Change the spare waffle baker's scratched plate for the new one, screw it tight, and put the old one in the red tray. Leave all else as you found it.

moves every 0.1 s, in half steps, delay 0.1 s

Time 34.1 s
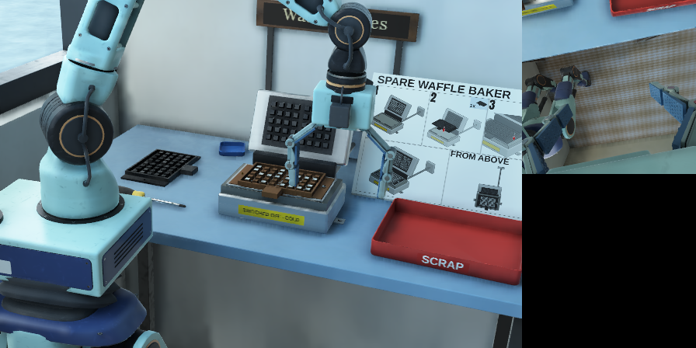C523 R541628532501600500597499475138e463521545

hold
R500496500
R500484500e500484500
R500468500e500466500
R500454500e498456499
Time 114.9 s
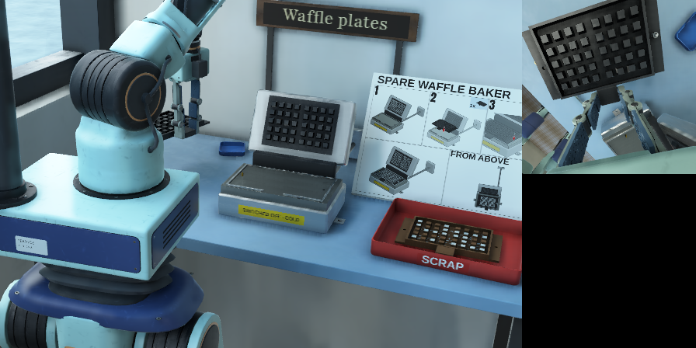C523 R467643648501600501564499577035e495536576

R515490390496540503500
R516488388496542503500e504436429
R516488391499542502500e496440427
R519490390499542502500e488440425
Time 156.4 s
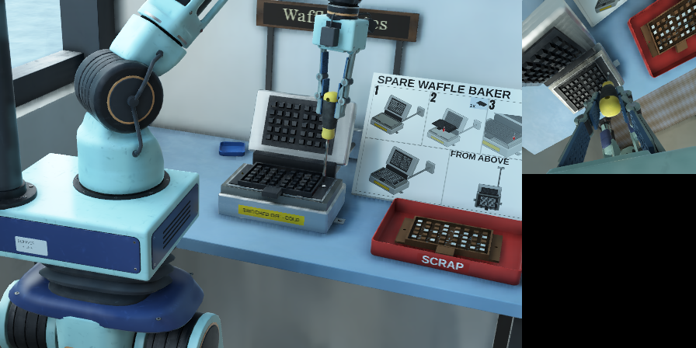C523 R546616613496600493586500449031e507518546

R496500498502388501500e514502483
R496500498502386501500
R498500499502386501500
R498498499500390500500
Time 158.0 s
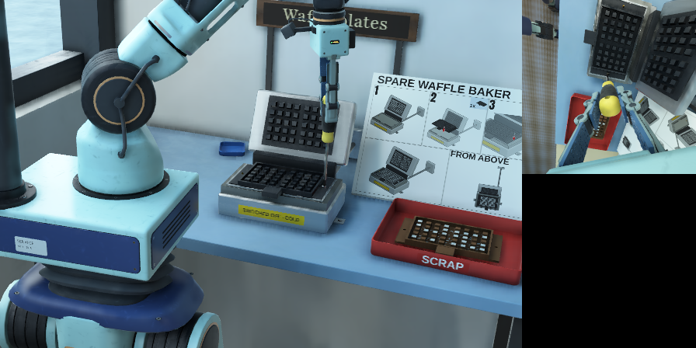C523 R544617612508600501485500599031e516520531

R501508503499550502500
R501510503497598501500
R500510504498614499500e480496537
R499510502498618499500e485498533
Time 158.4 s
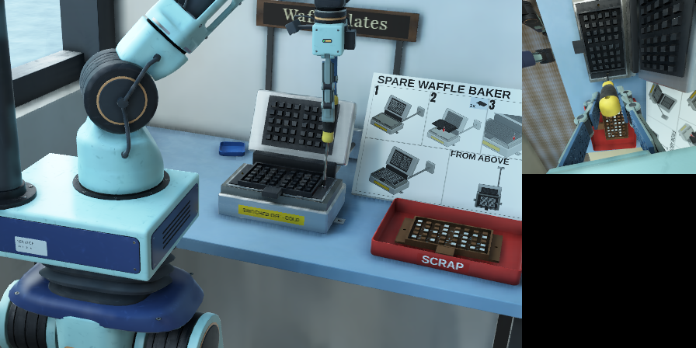C523 R545617612507600497531500595031e514519535

R502510501500618500500e485500531
R501510503498616499500e486502529
R501510503498616499500
R502510501498618499500
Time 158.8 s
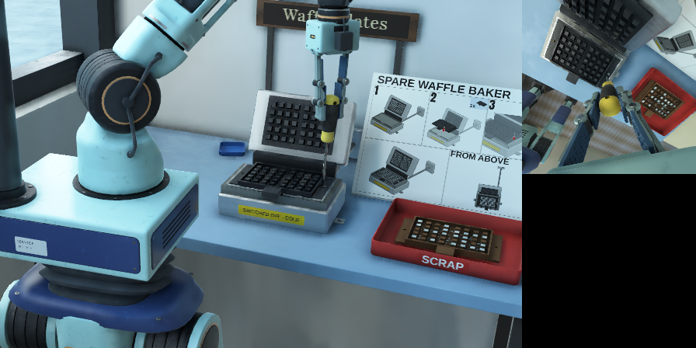C523 R545617613503600493593500536031e511519541

R503510499500618500500
R502510501498618499500
R502510501498616499500e492498511
R502510501498616499500e490496506
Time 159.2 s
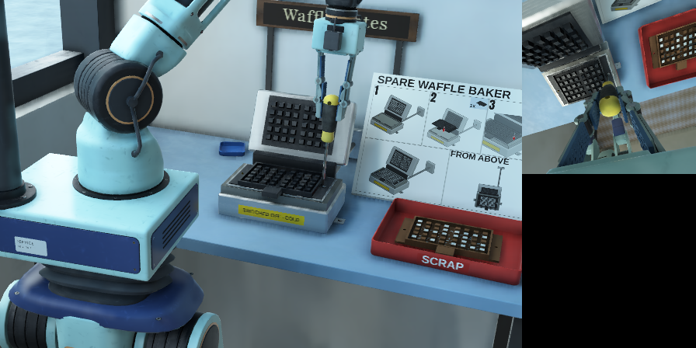C523 R546617613496600493587500451031e508519546

R501510498498618499500e486492504
R501510498498620499500
R501510498498618499500
R501510498498620499500
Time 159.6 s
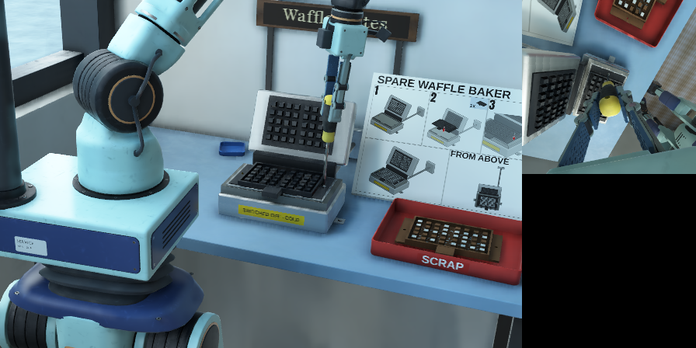C523 R546617613492600499518500402031e505517547

R500510500498618499500
R498510499498618499500
R498510499498618499500e472484505
R498510499498618499500e472486505
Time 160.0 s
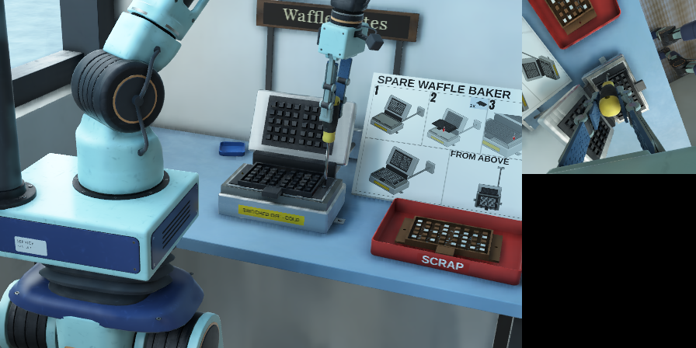C523 R546617612494600505435500424031e499513548

R498510499498616499500
R498510499498610499500
R499502502498568499500
R501494503500518500500
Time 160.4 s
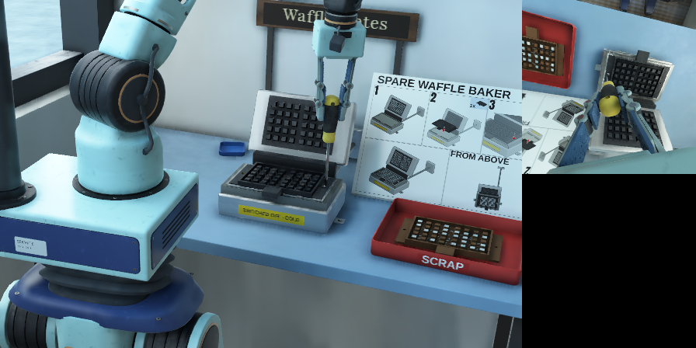C523 R545617612500600508400500494031e492510549

R502490501500458500500
R503490499500412500500
R504496502502392501500
R503500504502390501500e538516489
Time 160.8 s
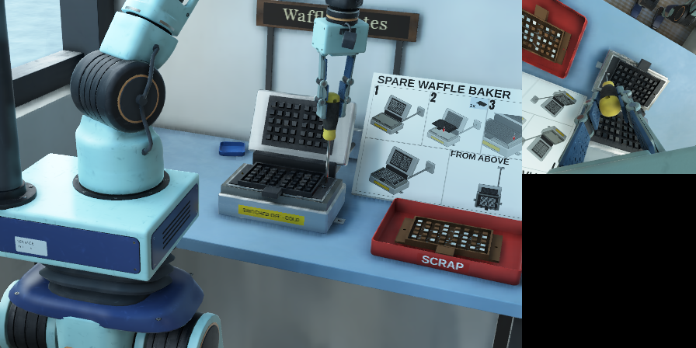C523 R546616612497600506411500455031e493510549

R501500503502388501500
R499500502502390501500
R498500504502390501500
R500500504500388500500
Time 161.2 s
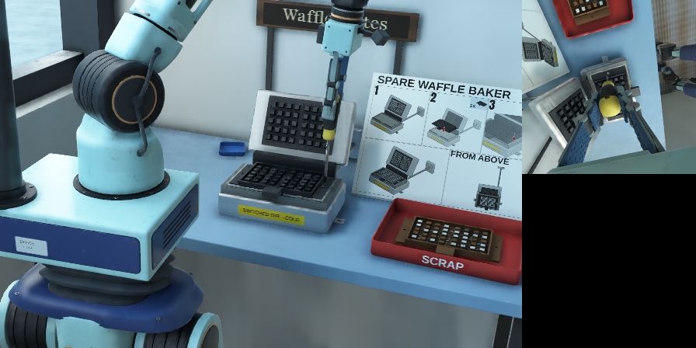C523 R546616612493600502475500403031e500513547

R499500502500388500500
R497500501500388500500e523514495
R499498502502390501500
R500500500502390501500
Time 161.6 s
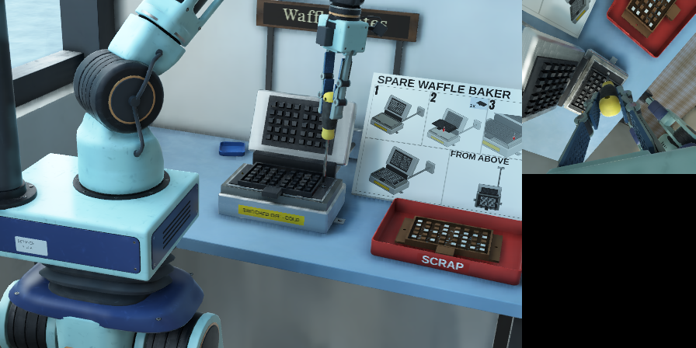C523 R546616613494600495557500418031e505517546

R497500501502388501500
R496500500500388500500
R496500498500386500500
R498500499500388500500e514502483
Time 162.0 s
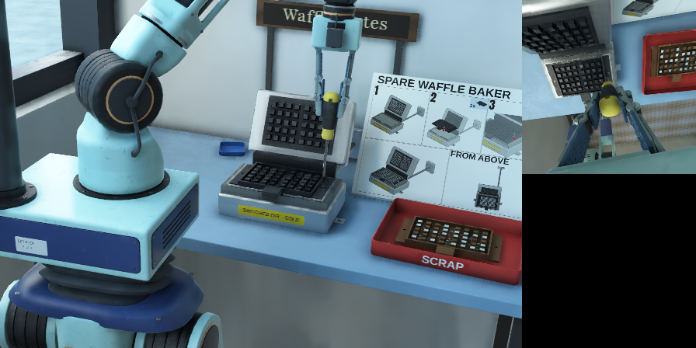C523 R545616613499600492599500489031e507518545

R496500498500388500500
R496500498500388500500
R498498499501388503500
R499498497501388503500
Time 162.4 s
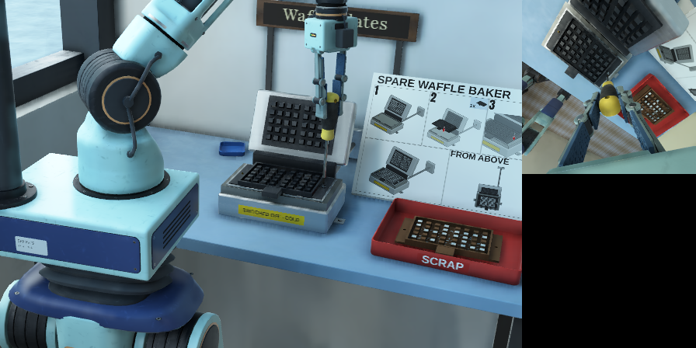C523 R545616613506600494573500568031e510518540

R500500496502390501500e522506464
R499500497502394501500
R501502498500418500500
R500506500500450500500
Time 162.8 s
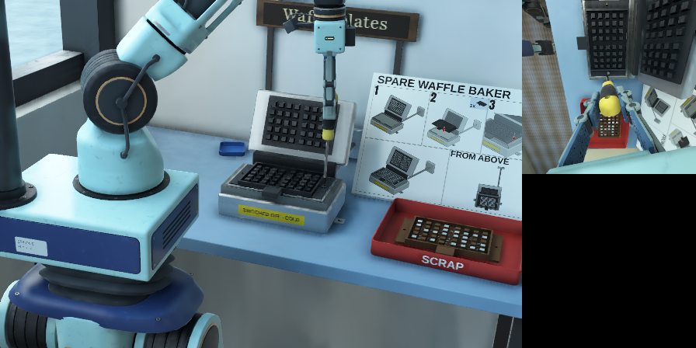C523 R545616612508600500502500600031e514519533

R499510502500476500500
R501514498
R501512498
hold
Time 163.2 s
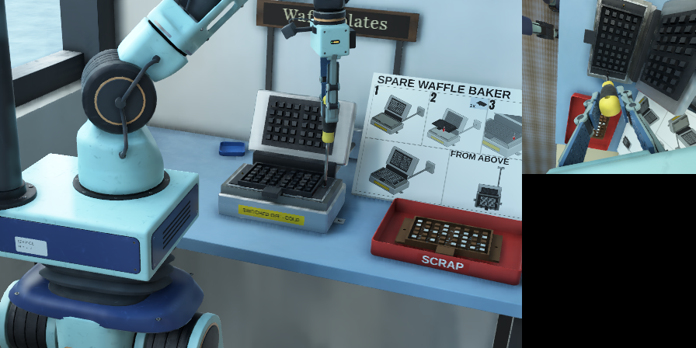C523 R545617612508600501485500599031e516520532

hold
R502510501499550502500
R501510503499598502500e485496531
R498510504498614499500e484496534
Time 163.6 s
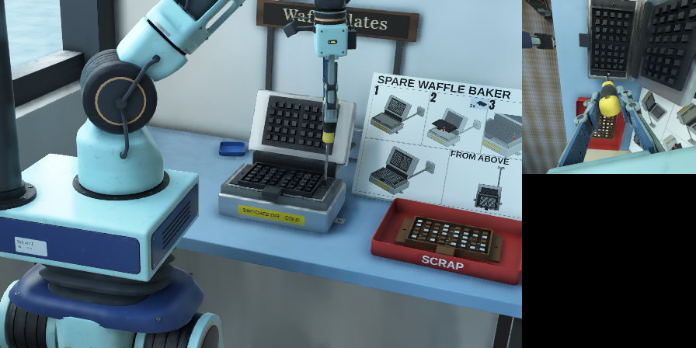C523 R545617612507600499510500599031e515519533

R498510504498618499500
R501510503500620500500
R503510504500618500500
R501510503500618500500
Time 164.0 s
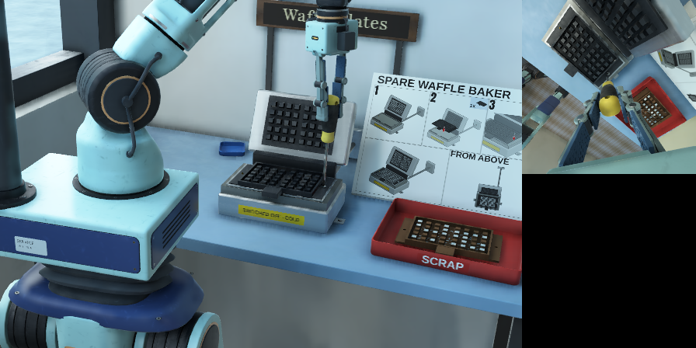C523 R545617613504600493583500556031e511519540

R501510503498618499500e491504520
R502510501498618499500e494504515
R504508500501616498500
R502508501501618498500
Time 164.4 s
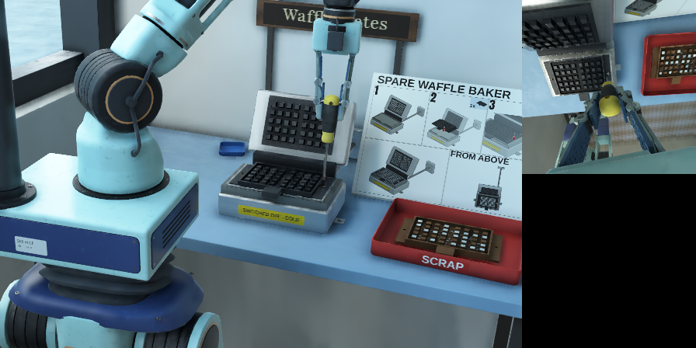C523 R546617613498600492596500471031e509519546

R504508502501618498500
R504508502501620498500
R502510501501618498500e484488500
R500510500499618497500e482486499
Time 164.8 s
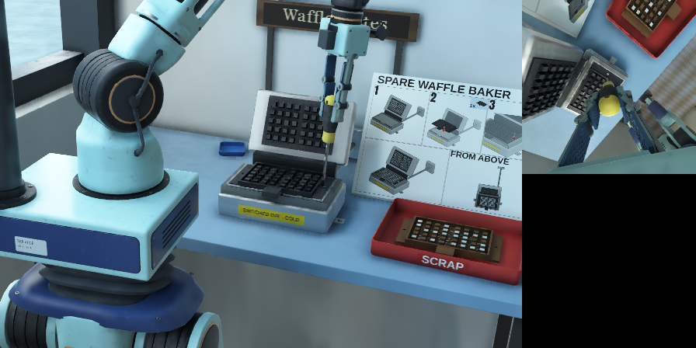C523 R546617612493600496539500408031e505518548

R500510500501618498500
R499510502501618498500
R496506500500620500500
R497506501500618500500
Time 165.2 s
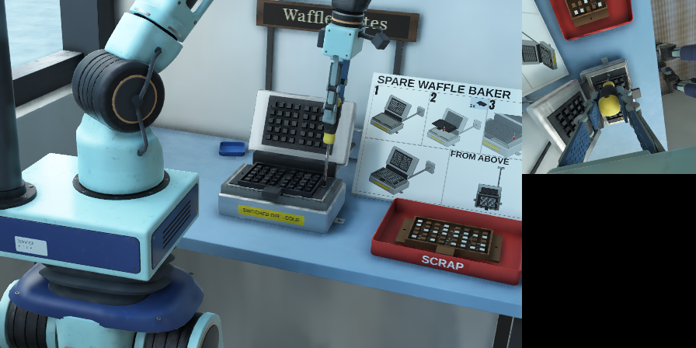C523 R547618612494600503454499411031e500514548

R497506501502618501500
R496506503501620498500e469486506
R498504504501610498500
R501504503501570498500
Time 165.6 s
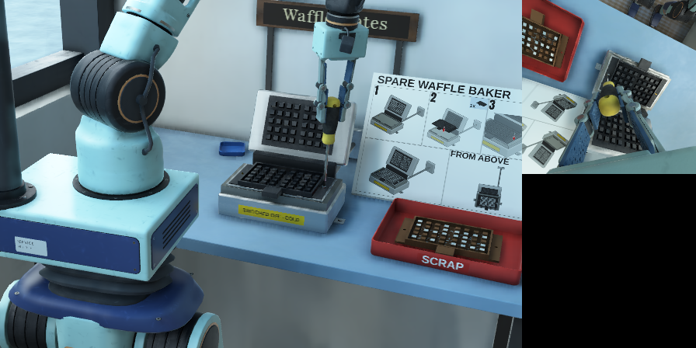C523 R546618611498600506402500479031e493511550

R503504504503526499500
hold
hold
R501502503504500497500
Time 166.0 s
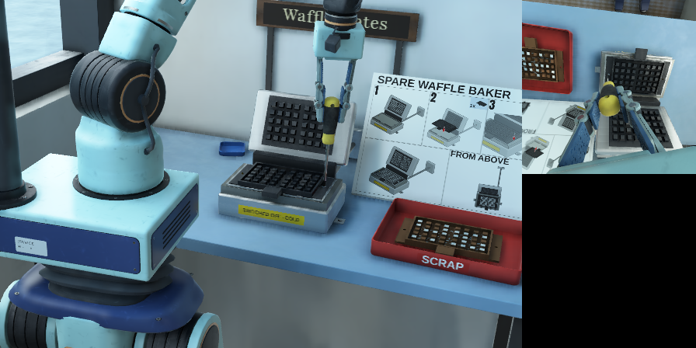C523 R546618611499600506400499498031e491510551

R501500503504496497500
R503488504
R503476504
R504478502
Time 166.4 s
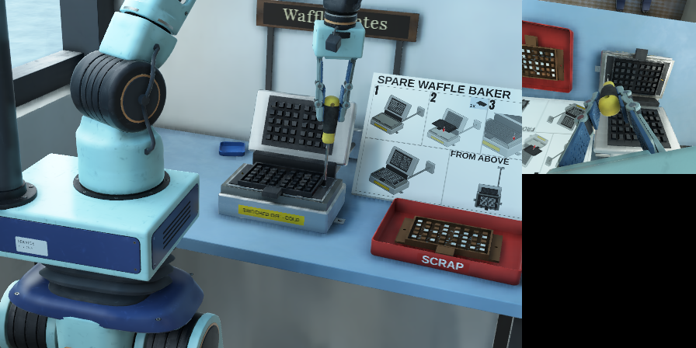C523 R546617612499600507400500496031e491510550

R500494500500494500500
R502504501499454502500
R502508501500412500500
R502506501500394500500
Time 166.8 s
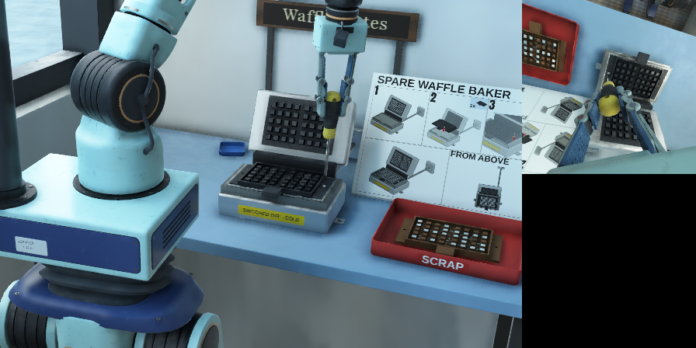C523 R546615612498600507404500472031e491509549

R501502503502392501500
R501500503502390501500e536516492
R501500503502390501500
R501500503502390501500
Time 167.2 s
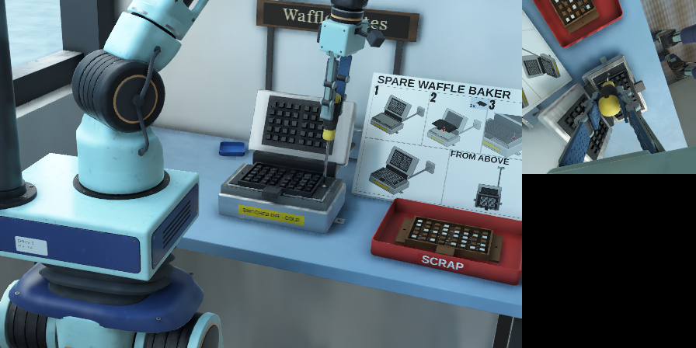C523 R546616612493600503456500410031e498513548

R498500504500390500500
R498500504500388500500
R498500504500386500500e523516496
R499500502502388501500
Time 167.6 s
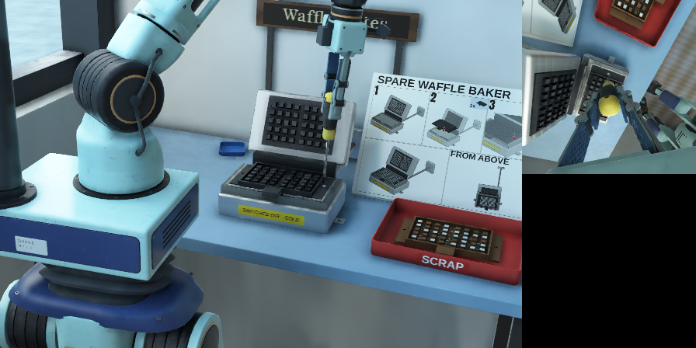C523 R546616613493600497539500408031e503516548

R497500501501390503500
R496500500502390501500
R497500501500390500500
R496498498500388500500
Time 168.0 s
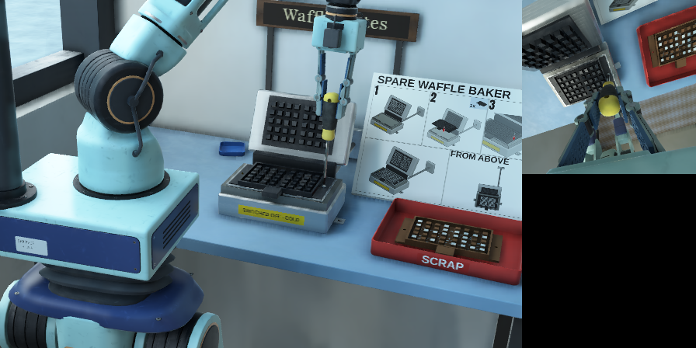C523 R546616613498600493595500468031e507518546

R496500498500388500500e513500480
R498500499502388501500
R499500497501388503500
R499500497502390501500
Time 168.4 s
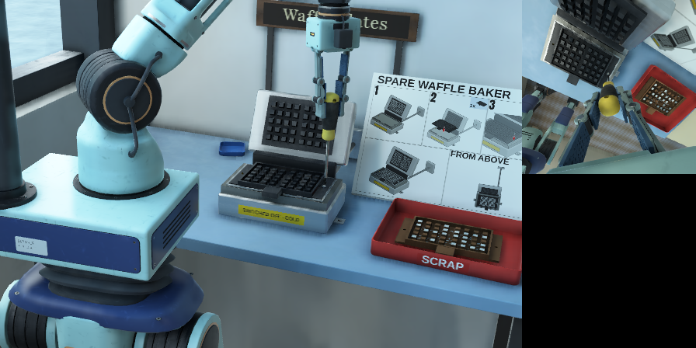C523 R545616613504600493586500551031e509518542

R499500497502390501500
R497498496500388500500e521504466
R499500497500392500500
R501502498502420501500
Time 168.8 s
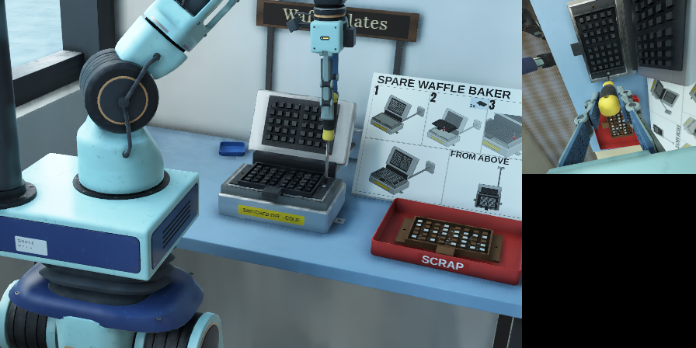C523 R545616612508600498519500598031e513518536

R501504498501450503500
R500510500500476500500
R500514500500492500500
R498510499
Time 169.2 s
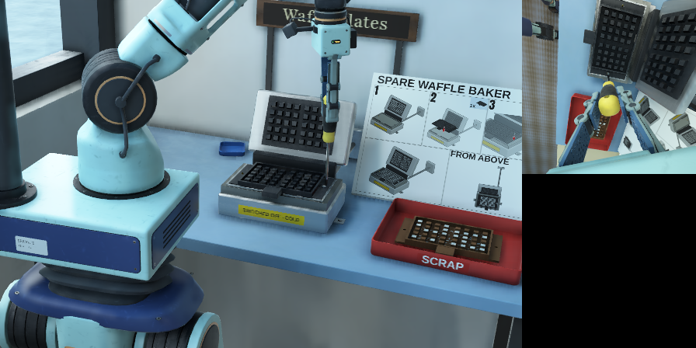C523 R545617612508600501486500599031e516519532

R500510500500500500500
hold
hold
R496510503500550500500
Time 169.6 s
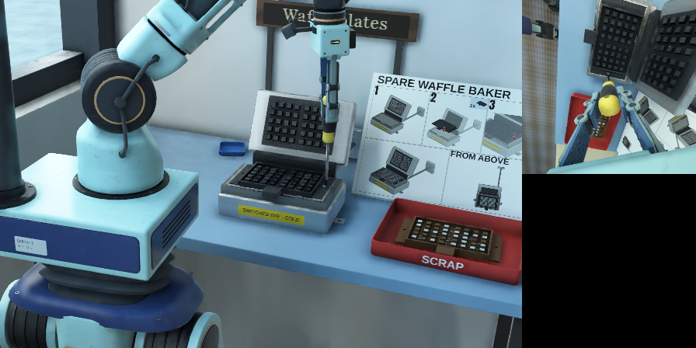C523 R545617612508600501485500599031e516519532

R493510505500600500500
R495510509497616501500e482500538
R500510509499618502500e489508537
R503510506501618503500e491506534
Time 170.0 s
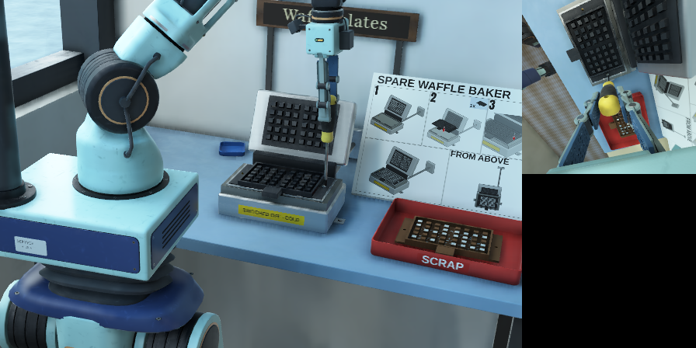C523 R544618614508600495551500586031e512518538

R503510506502618501500e491506529
R506510506500618500500e492506527
R507510504500618500500e492506523
R511508501501618498500e491502516
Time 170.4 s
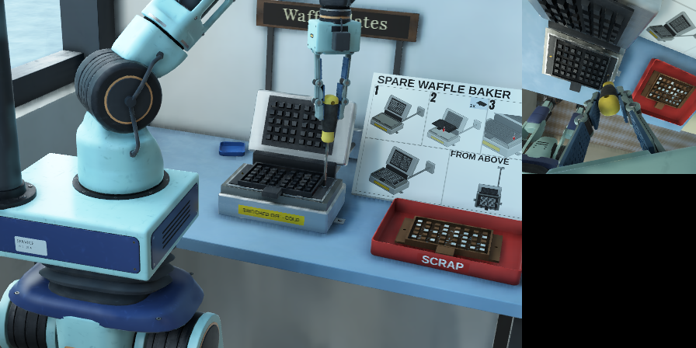C523 R545618615500600491599501515031e510520545

R510504499499616497500e490498510
R510504499499620497500e488494509
R508504498499614497500e485492506
R505504498500590496500
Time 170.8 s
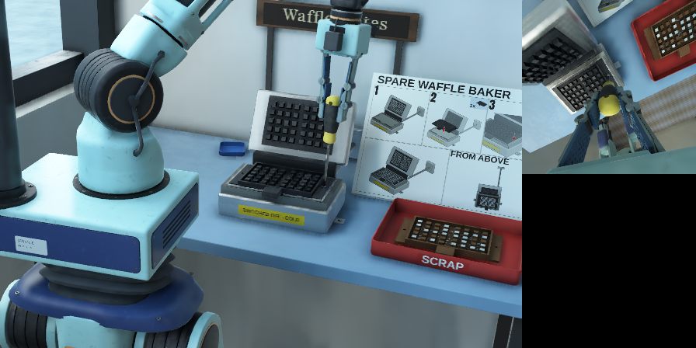C523 R547618614494600494575501434031e508520548

R503504499499558497500
R503504499499546497500
R503504499499544497500
R500500500500498500500
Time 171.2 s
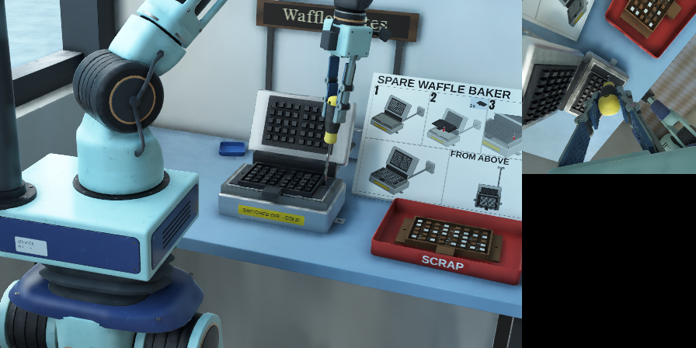C523 R548618613493600496542500409031e506519548

hold
hold
R500500500500500500500
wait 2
R500502500
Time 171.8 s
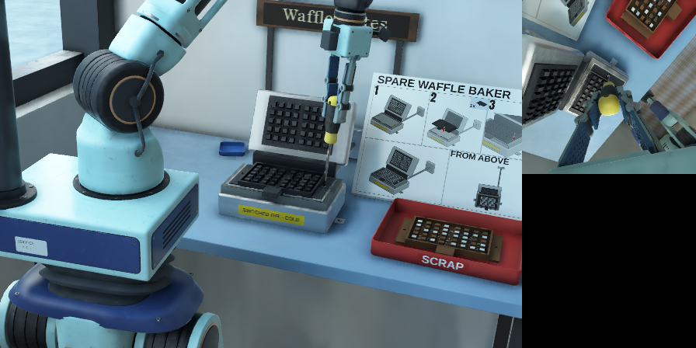C523 R548618614493600496547500412031e506519548

R500504500
R500506500500504500500
R500506500500508500500
R500506500500512500500
R501506498500516500500
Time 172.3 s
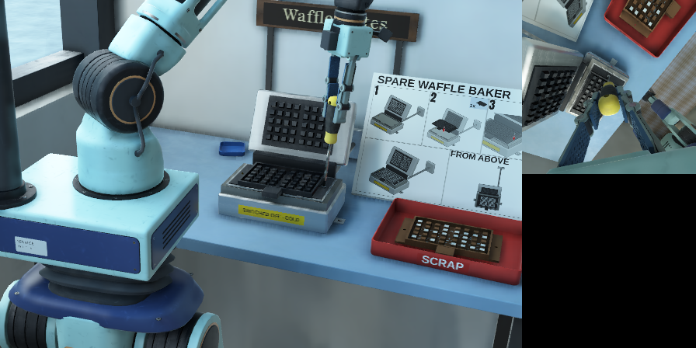C523 R548618613492600496543500410031e506519549

R501506498500518500500
R501506498500518500500
R501506498500522500500
R499500502500496500500
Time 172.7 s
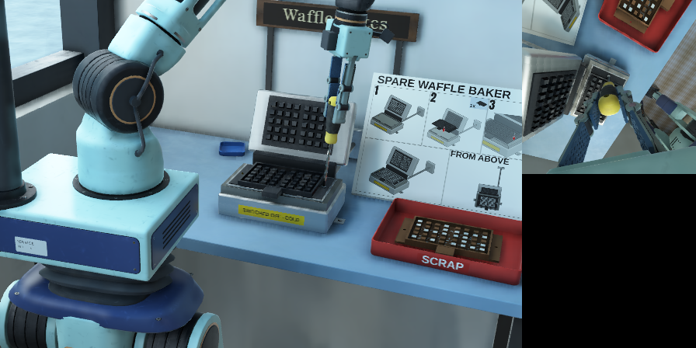C523 R548618613492600497533500406031e505518548

hold
hold
hold
hold
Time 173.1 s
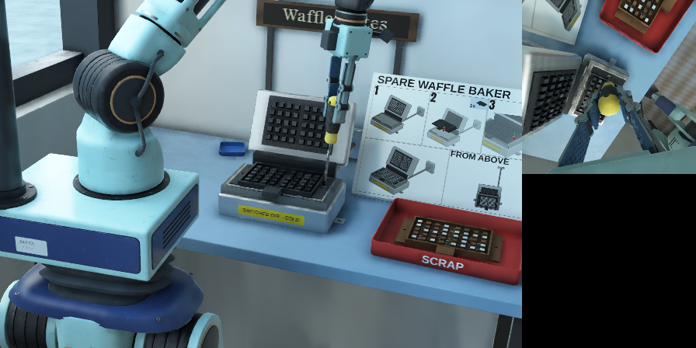C523 R548618613492600497536500407031e505518549

R500480500500498500505
R493458501500494500500
R464446503501474503500
R430448507498452504500
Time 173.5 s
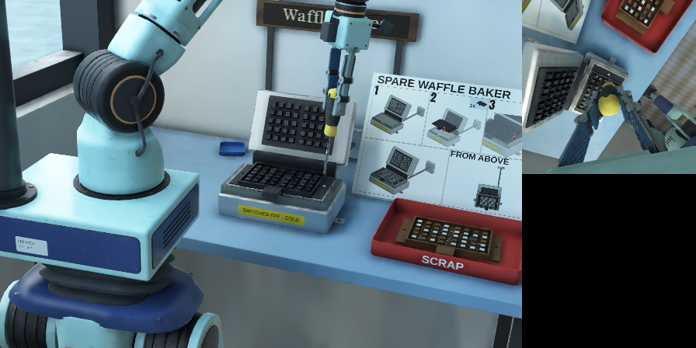C523 R547612613492600497541500409031e504517548

R404470509496432503500
R389490512495422504500
R382498511495416504500
R380500512495414504500e471484503
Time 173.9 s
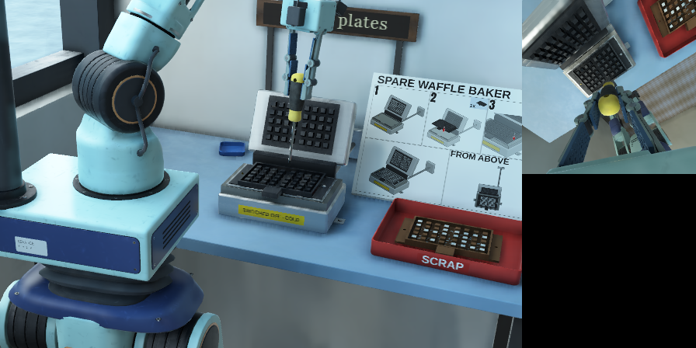C523 R525607616493599490581500442031e496511547

R380500512494416503500
R384500512494418503500
R380500512495416502500
R382500511496416500500
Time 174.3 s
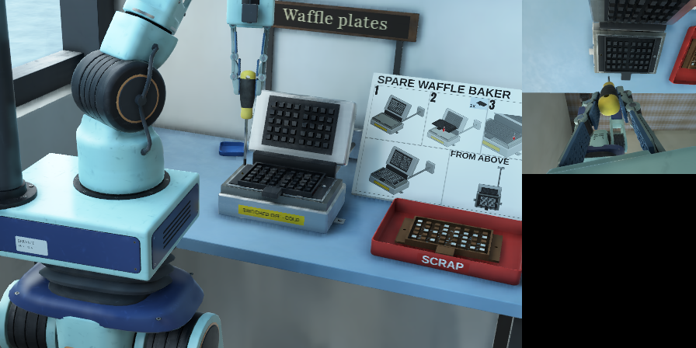C523 R498607618501599484600500503031e489507548

R382506511494414499500
R386516513494412499500e476506528
R398542512494412499500
R410566510496412498500
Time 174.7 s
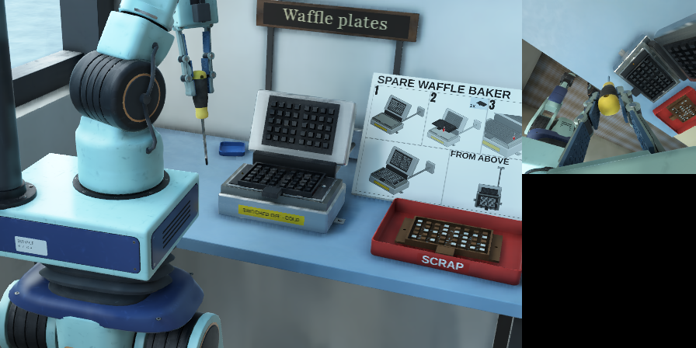C523 R473610621514598484576499565031e481507553

R425582509497422496500
R436588508497434494500
R450588509495458488500
R456580510495480484500e463552571
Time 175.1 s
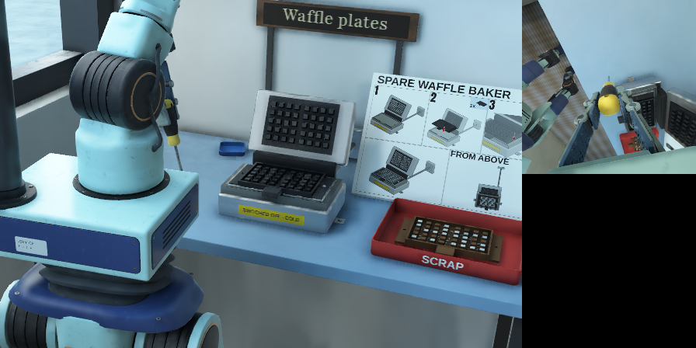C523 R457628623527596491530500595031e477513564

R453568511497494485500e459554567
R447560514500498488500e454554559
R440554515500500496500
R437560516
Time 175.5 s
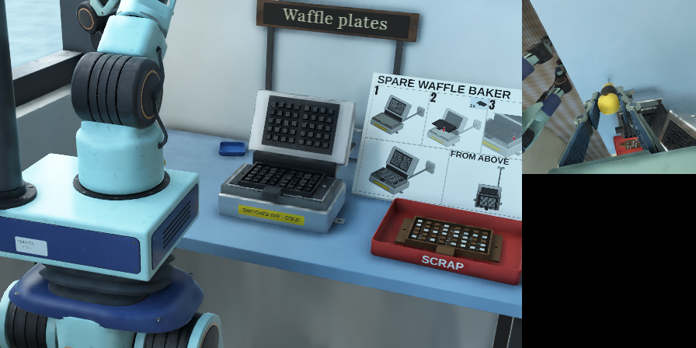C523 R446642626538592490525500597031e467525579

R444570515
R448568515
R454570514
R463572509
